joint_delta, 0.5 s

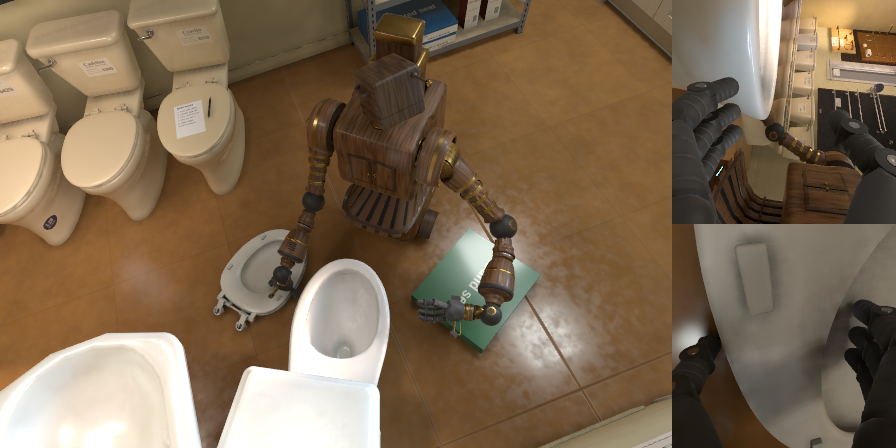R joints 23 2 52 -10 -77 100, 550 -308 30, -4 -20 -98, -14 -97 20, 110, tips 0 -65 145, 23 63 147, 0 63 146, -23 63 146. L joints 5 50 83 135 -80 91, 520 343 433, 26 -96 -8, 2 -8 100, 75, tips 0 47 145, 23 -45 147, 0 -45 147, -23 -45 147. Torso joints 182. Camera 1054 462 2027, -39 -30 -87, -43 90 -12

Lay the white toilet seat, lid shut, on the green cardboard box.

R503500492495505504481t500507500i500491500m500488500r500489500 L500500500500500501501t500499501i500500500m500500500r500500500
